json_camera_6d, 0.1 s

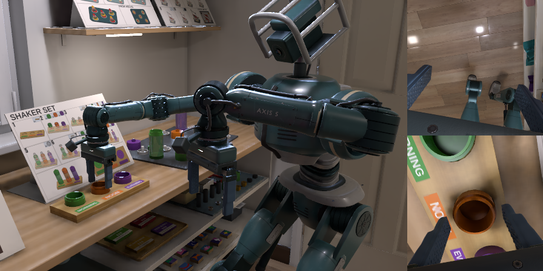R -324 143 1277, -2 96 28, -81 -18 56, 69. L 13 128 841, -1 96 28, -57 -24 79, 110. Base. Camera 558, 1 -96 -28
{"right": {"position": [-0.324, 0.143, 1.277], "rotation": [-0.591, 0.218, -0.777, -0.807, -0.177, 0.564], "gripper": 0.069}, "left": {"position": [0.013, 0.128, 0.841], "rotation": [-0.824, 0.149, -0.547, -0.567, -0.238, 0.789], "gripper": 0.110}, "base": [0.000, 0.000, 0.000]}

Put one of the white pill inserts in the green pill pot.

{"right": {"position": [-0.311, 0.108, 1.301], "rotation": [-0.632, 0.208, -0.746, -0.775, -0.189, 0.603], "gripper": 0.069}, "left": {"position": [0.013, 0.128, 0.841], "rotation": [-0.823, 0.149, -0.548, -0.567, -0.238, 0.788], "gripper": 0.110}, "base": [0.000, 0.000, 0.000]}
